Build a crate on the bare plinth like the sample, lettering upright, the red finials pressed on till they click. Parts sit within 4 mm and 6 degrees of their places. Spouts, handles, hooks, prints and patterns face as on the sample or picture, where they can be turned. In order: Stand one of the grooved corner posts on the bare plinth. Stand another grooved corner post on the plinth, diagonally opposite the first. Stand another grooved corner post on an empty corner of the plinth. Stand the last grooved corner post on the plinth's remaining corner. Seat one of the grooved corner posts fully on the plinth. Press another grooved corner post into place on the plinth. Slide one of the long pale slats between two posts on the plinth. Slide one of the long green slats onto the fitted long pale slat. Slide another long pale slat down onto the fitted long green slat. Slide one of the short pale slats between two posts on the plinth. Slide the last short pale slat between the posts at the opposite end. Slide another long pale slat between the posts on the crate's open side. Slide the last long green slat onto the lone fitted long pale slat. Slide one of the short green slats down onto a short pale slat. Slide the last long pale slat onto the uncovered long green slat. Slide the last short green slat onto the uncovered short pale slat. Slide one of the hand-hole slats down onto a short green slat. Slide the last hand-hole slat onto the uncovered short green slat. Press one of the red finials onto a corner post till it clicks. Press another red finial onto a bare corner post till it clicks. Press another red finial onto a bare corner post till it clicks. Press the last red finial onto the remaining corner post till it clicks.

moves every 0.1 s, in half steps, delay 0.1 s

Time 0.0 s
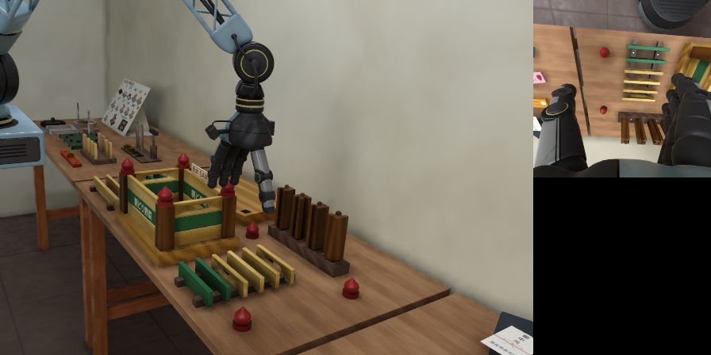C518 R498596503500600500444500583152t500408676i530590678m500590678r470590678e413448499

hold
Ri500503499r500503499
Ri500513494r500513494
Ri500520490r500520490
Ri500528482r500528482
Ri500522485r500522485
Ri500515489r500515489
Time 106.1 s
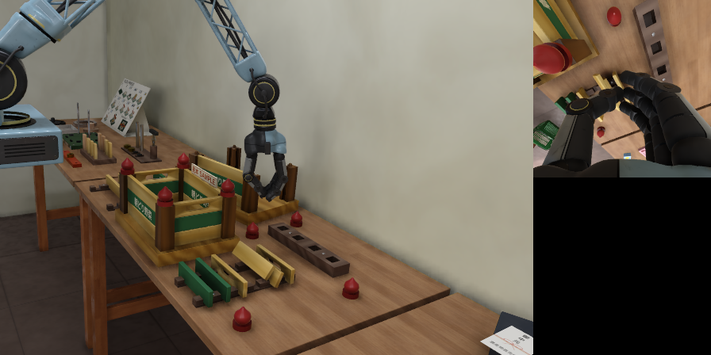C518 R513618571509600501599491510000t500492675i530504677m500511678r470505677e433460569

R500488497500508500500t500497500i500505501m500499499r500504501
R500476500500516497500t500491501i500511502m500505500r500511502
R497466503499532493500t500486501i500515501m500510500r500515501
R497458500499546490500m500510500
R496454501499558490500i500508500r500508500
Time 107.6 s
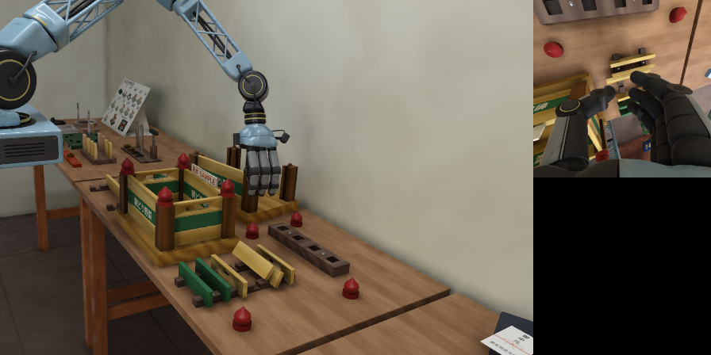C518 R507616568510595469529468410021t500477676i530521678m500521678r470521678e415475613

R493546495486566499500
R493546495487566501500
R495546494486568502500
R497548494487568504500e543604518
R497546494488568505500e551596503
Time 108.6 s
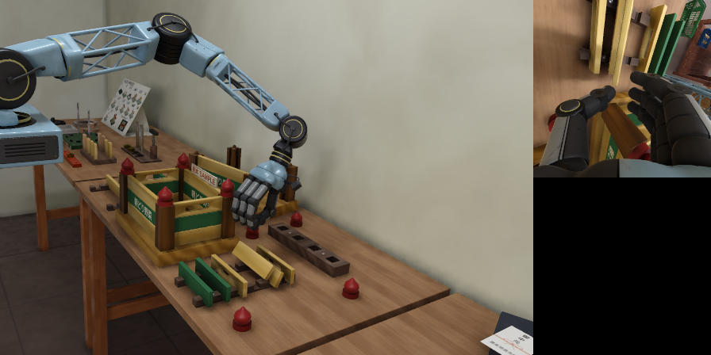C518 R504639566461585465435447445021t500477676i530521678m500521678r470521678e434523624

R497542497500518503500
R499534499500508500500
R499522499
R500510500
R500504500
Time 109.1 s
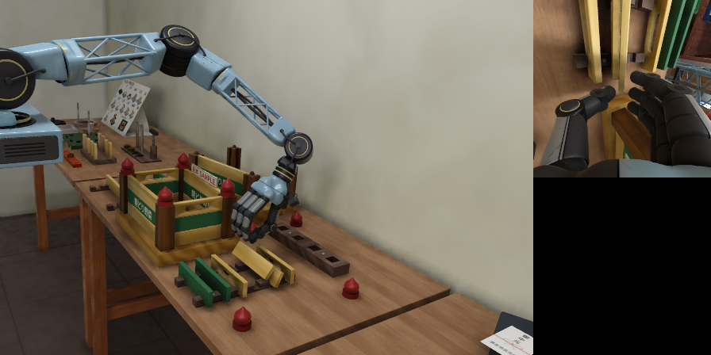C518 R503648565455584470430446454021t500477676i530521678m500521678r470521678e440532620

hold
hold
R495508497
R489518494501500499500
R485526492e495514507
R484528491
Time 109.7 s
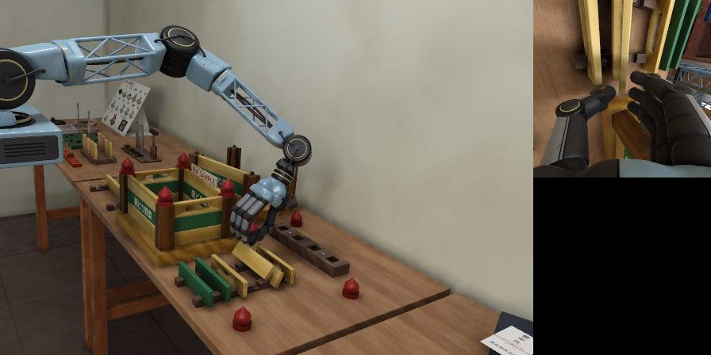C518 R502651564455584470430446454021t500477676i530521678m500521678r470521678e440533620

R488524492
R492514494
R496506496
hold
hold
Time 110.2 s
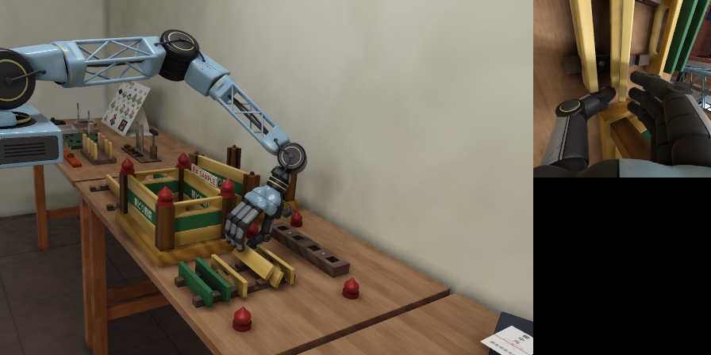C518 R499655563455584470430446454021t500477676i530521678m500521678r470521678e440535621

Rt500504500i500496500m500496500r500496500
Rt500505500i500494500m500495500r500494500
Rt500505500m500495500
Rt500505500i500494500m500494500r500494500
Rt500502499i500498499m500499499r500499499
Rt500506497i500496498m500497498r500497498
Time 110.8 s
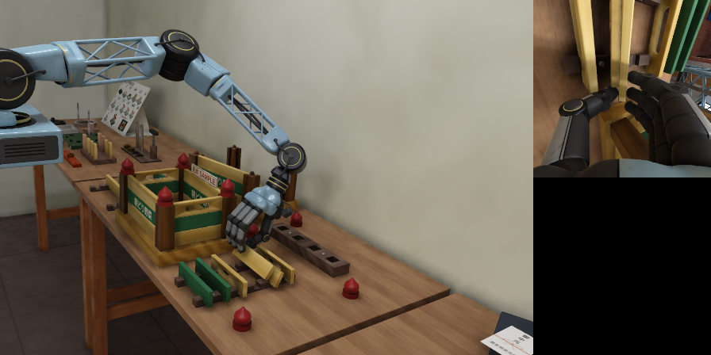C518 R499655563456584470429446454012t500481676i530517679m500517678r470516678e440535621

Rt500509496i500496498m500496498r500497498
Rt500509496i500495498m500495498
Rt500511495i500493497m500493497r500496498
Rt500511495i500492497m500492497
Rt500512496i500491497m500491497r500496499
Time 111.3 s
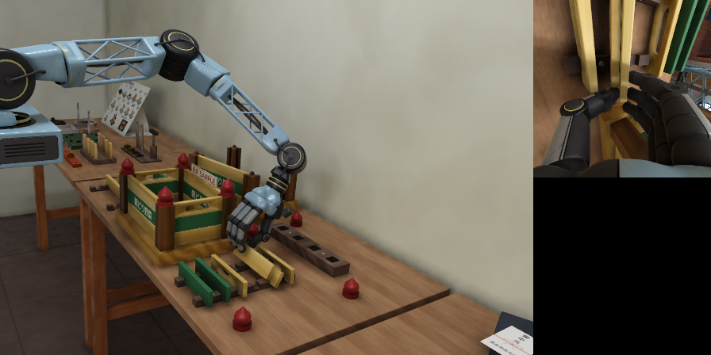C518 R499655563456584470429446454008t500485674i530516678m500516678r470512676e440535621

Rt500512496i500490497m500490497
Rt500512495
R497496500i500489496m500489496r500498500
R495492497t500510496i500490496r500499500
R490484492503500497500t500509497m500490497r500500501
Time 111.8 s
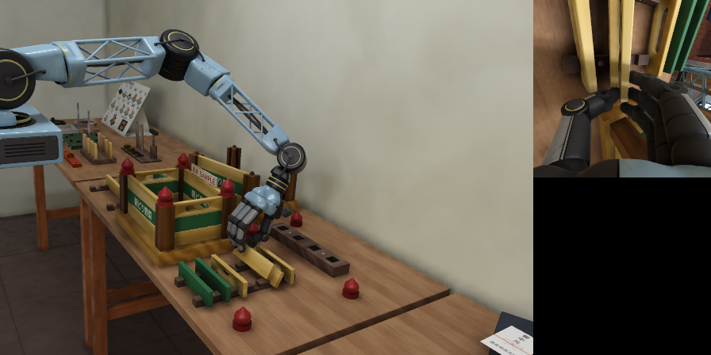C518 R499655563455584470429446454007t500486674i530516678m500517678r470507675e439535621

R486478488505500493500t500508497i500492497r500501501
R488478481509498486500t500507498
R494482473514498479500t500506497i500495498r500502500
R499488466517500474500t500505498i500496499m500491497
R500496465520502468500i500497499m500492497r500502500
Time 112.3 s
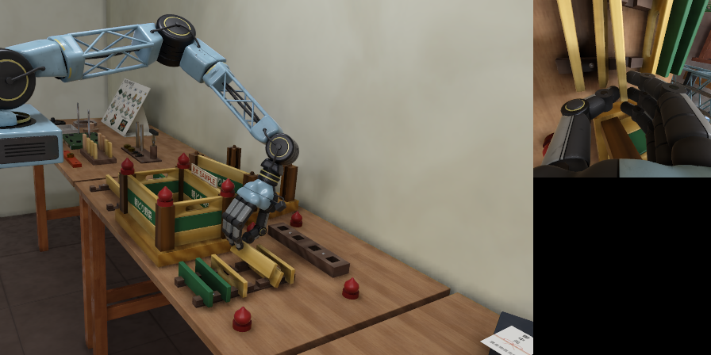C518 R497650558466591477424459450008t500485675i530513677m500517678r470509676e437524621

R497504473522500467500t500505498i500498499e501428472
R495508480522500467500e503426465
R492508488520500468500e506428459
R491508490519500470500t500506498i500497499m500491497e510432454
R492506494514500477500e509444457
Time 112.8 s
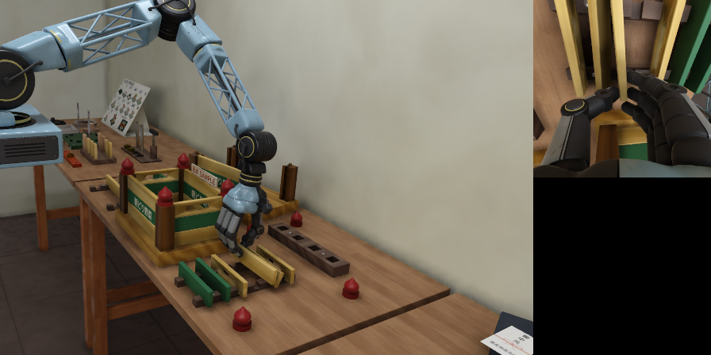C518 R497652553492600495417491445008t500485675i530514677m500516678r470510676e438506613

R493504495509500486500e510462464
R496500498506500492500e505480479
hold
hold
hold
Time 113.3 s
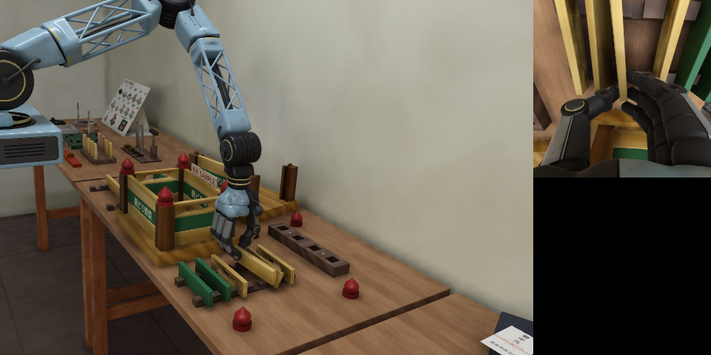C518 R495653552503600501416503445008t500485675i530513677m500516678r470510676e440497606

hold
R501500501497504503500
R503500503494510505500
R504502504493514507500
R504504502491514508500
R503508500494512508500
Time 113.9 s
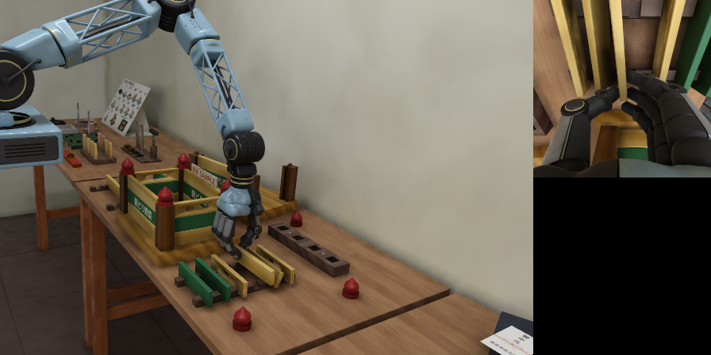C518 R496653552499600497413498452008t500485675i530513677m500516678r470510676e438502610

R503508503497508505500t500504499i500498500m500493498
R500504500497504503500t500501499i500499500m500498499
R500502500t500499500i500501500m500501500
Rr500501500
Rt500499500i500502500m500501500r500502500
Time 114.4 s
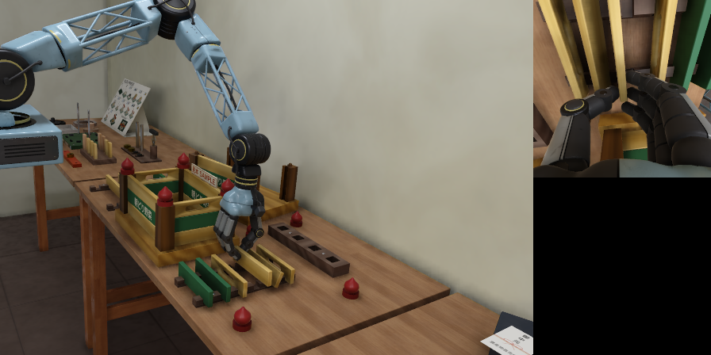C518 R496654553495600494411493456010t500484675i530513678m500517679r470510676e438505612

Rt500499500i500502500m500501500
Rt500497500i500504500m500503500r500504500
Rt500494500i500506500m500505500r500507501
Rm500503499r500508501
Rr500506501
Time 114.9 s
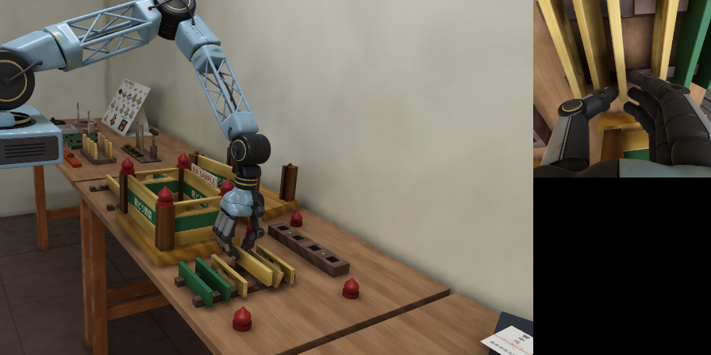C518 R496655553495600495411493456018t500480675i530518677m500521679r470516677e438505612

Rt500497501r500504501
Rt500496501i500501500
hold
Rt500496501
Rt500496501
R501500499t500495501
R506498495501488501500t500495502
R511496488503478503500t500495502
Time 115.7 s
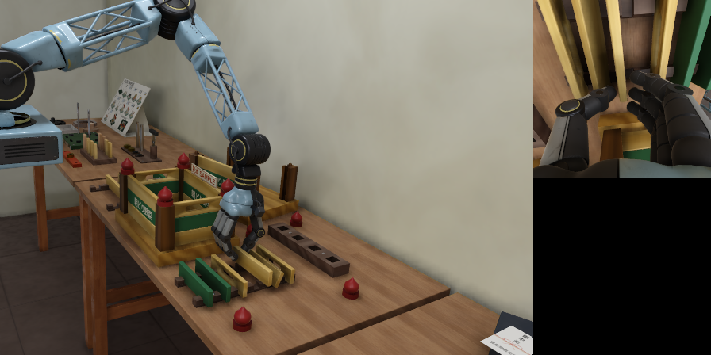C518 R496654553495600495411493456020t500478675i530521678m500522678r470521678e438505612

R521494473503478503500t500495502
R531492456500484503500
R540494443
R543498437e540520461
R538502444e536520465
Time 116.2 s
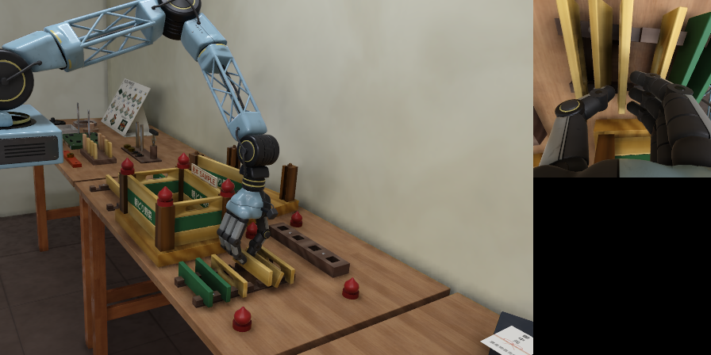C518 R502653544494600494418491443023t500476676i530521678m500522678r470521678e444505605

R526504460e525516474
R512504481e514508485
R505502493e504504496
Rt500498500e500502500
R501500501t500501500i500499500m500499500r500499500
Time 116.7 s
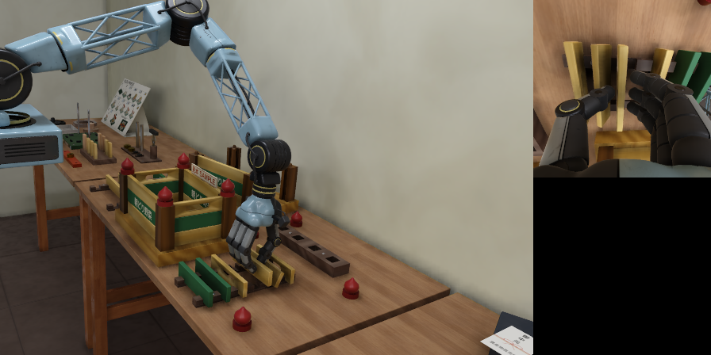C518 R507653535493600495418491443023t500475676i530521678m500522678r470521678e450508600

Rt500506499i500496500m500496500r500496500
hold
Rt500505500i500496501m500496501r500496501
Rt500505500i500496500m500496500r500496500
Rt500504500i500496500m500495500r500496500
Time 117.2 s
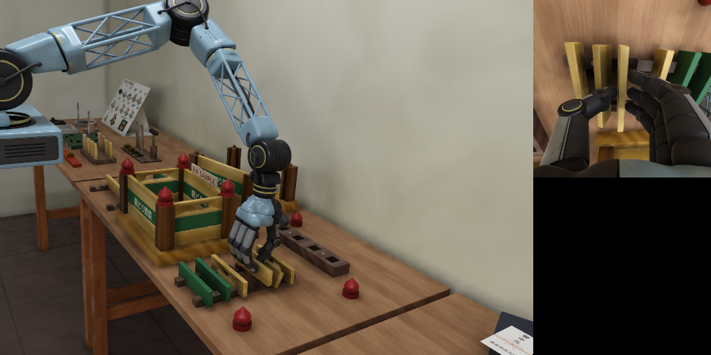C518 R508653535494600494418491443014t500481676i530518678m500518678r470517678e449508600

Rt500502500i500495500m500494500r500494500
Rt500499500i500499500m500495500r500499500
Rt500509496i500496498m500496498r500496498
Rt500519491i500492496m500493496r500492496
Rt500527487i500488495m500490495r500488495
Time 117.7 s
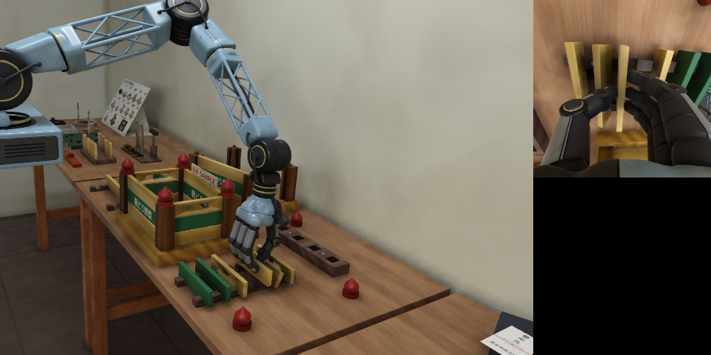C518 R508653535494600494418491443009t500481676i530514678m500514679r470514678e449508600

Rt500524488m500489495
Rt500523489r500488495
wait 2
R500486500
R503470503500498500500
R510446518500492500500
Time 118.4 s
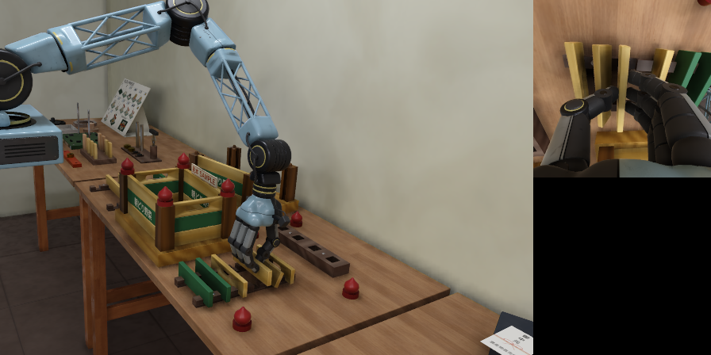C518 R508653535493600494418491443007t500484675i530514678m500514678r470514678e449507600

R521434535500486500500e471466518
R536434561500474500500e466472528
R545446583501462501500e467482532
R552456596500454500500
R547464600500452500500
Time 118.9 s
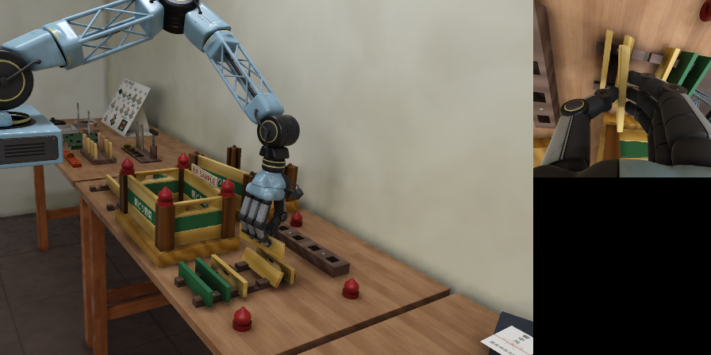C518 R514638547495600494429492430007t500484675i530514678m500514678r470514678e442500605

R543468604500450500500
R538466605500450500500
R534466607500450500500
R530466608500450500500e472494525
R524466610500450500500e470496527
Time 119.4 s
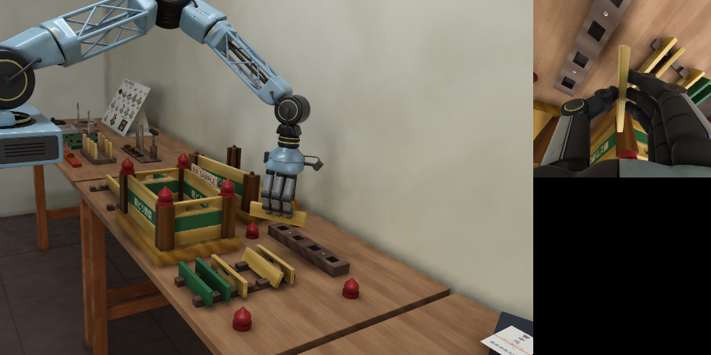C518 R525629573497600491466491406007t500484675i530514678m500514678r470514678e435497611

R518466613500450500500
R512466613501450499500
R507466609501450499500
R500466610501450499500
R494468613500450500500
